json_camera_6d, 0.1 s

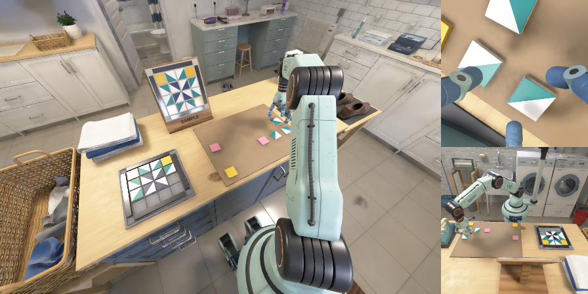R 323 -157 795, 12 77 63, -47 -51 72, 67, tips 0 -41 147, 35 20 147, -36 21 147. Base. Camera 602, 0 -61 -79
{"arm": {"position": [0.323, -0.157, 0.795], "rotation": [-0.876, 0.381, -0.296, -0.466, -0.512, 0.722], "gripper": 0.067, "thumb": [0.000, -0.041, 0.147], "index": [0.035, 0.020, 0.147], "middle": [-0.036, 0.021, 0.147]}, "base": [0.000, 0.000, 0.000]}

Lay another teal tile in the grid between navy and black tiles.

{"arm": {"position": [0.333, -0.157, 0.807], "rotation": [-0.875, 0.387, -0.290, -0.466, -0.514, 0.720], "gripper": 0.067, "thumb": [0.000, -0.042, 0.147], "index": [0.035, 0.021, 0.147], "middle": [-0.037, 0.021, 0.147]}, "base": [0.000, 0.000, 0.000]}
